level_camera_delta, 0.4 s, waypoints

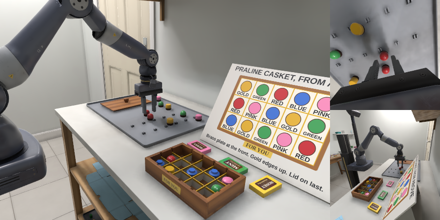R -67 344 953, 1 100 1, -83 1 -55, 37. Base. Camera 393, 0 34 94, 100 -1 0

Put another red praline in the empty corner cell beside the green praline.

R500517500500500500500 B500500500
